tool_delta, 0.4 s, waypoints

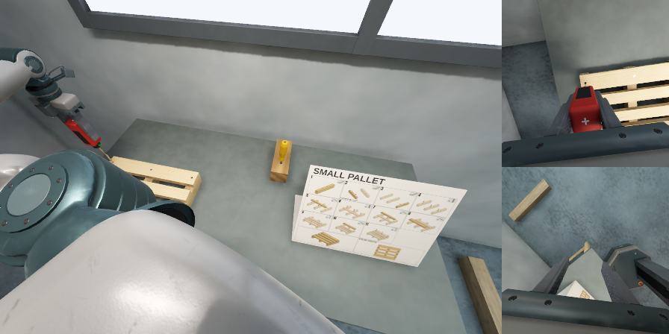R 652 389 -109, 0 100 0, -88 0 -48, 73. L -595 505 512, -1 100 1, 98 1 -22, 42. Base. Head 37 54. Camera 730, 0 81 59, 100 0 0

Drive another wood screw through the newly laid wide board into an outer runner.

R500500500500500500500 L500500510499499500490 B500500500
